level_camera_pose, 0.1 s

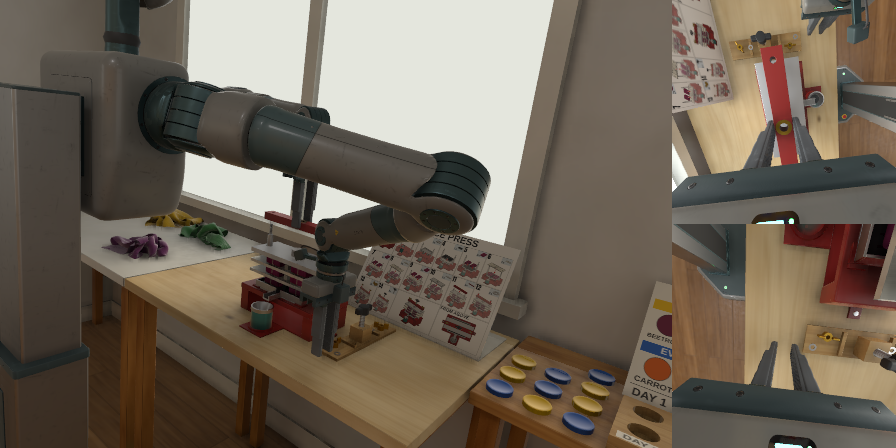R 27 497 940, 0 100 0, 66 0 75, 25. L -58 276 1179, -1 100 0, -63 0 -77, 32. Base. Camera 542, 3 22 97, 99 -11 0
R507624485500600500566500575025 L486569545499600500437500423032 B500500500

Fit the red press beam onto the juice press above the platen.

L486569545500600500437500423000
